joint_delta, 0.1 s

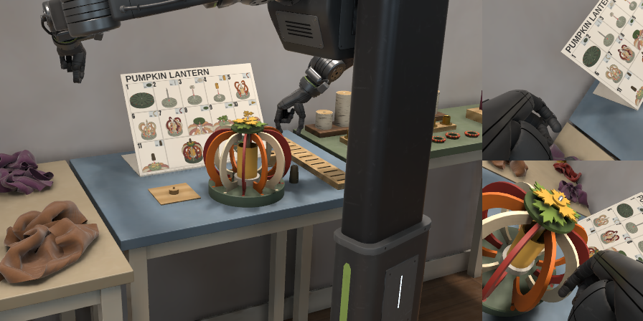R joints 49 62 -103 126 11 -38 59, 326 -145 956, -6 3 -100, 76 64 -2, 21, tips 13 15 104, 12 62 105, 5 36 62, -8 34 55, -18 33 50. L joints 66 63 -76 85 92 -46 -20, 577 329 1110, 0 -1 -100, -82 57 -1, 19, tips 14 -17 91, 14 -61 92, 5 -36 62, -8 -33 56, -18 -33 50. Torso joints 931. Base. Camera -823 1020 1472, 71 -61 -35, -65 -76 1

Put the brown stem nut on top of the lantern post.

R357472557416304473658499t500501500i501500500m500500500l500500500 Lt499500500i500500500m500499500r500500500l500500500 B500500500
